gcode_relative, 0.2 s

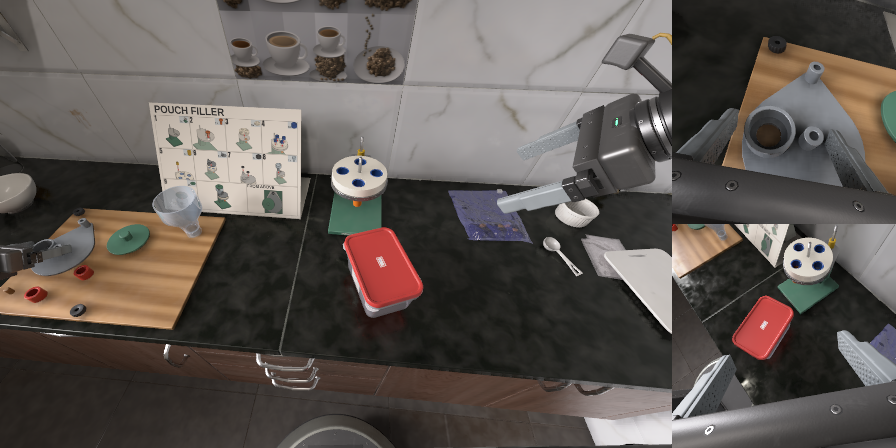R 427 -260 368, 41 49 -77, 83 -55 9, 110. L 565 740 34, 77 -8 -63, -11 -99 0, 94. Base. Camera 128 -1 609, 66 -1 -75, -1 -100 0

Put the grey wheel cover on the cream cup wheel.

T2 G91 G1 X0.0 Y0.0 Z0.0 A0.0 B0.0 C0.0 S54.2
